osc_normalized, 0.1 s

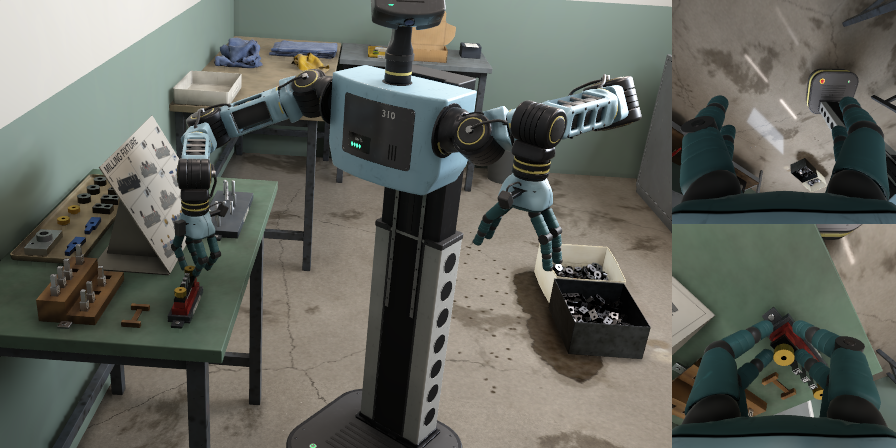R 470 -215 73, 0 -1 -100, -1 100 -1, 19, tips 19 -19 130, 19 17 130, -19 20 131, -19 -20 131. L 329 473 317, 0 0 -100, 0 -100 0, 112, tips 19 66 131, 19 -66 131, -19 -66 131, -19 66 131. Base. Camera 1428 949 867, -71 -57 -41, -64 76 5

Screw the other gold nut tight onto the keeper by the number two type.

[0.014, -0.019, -0.004, 0.003, -0.001, 0.354, 0.51, 0.000, 0.000, 0.000, 0.000, 0.000, 0.000, 0.000, 0.000, 0.000, 0.000, 0.000, 0.000, 0.000, 0.000, 0.000, 0.000, 0.000, 0.000, -1.00, 0.000, 0.000, 0.000, 0.000, 0.000, 0.000, 0.000, 0.000, 0.000, 0.000, 0.000, 0.000, 0.000, 0.000, 0.000]
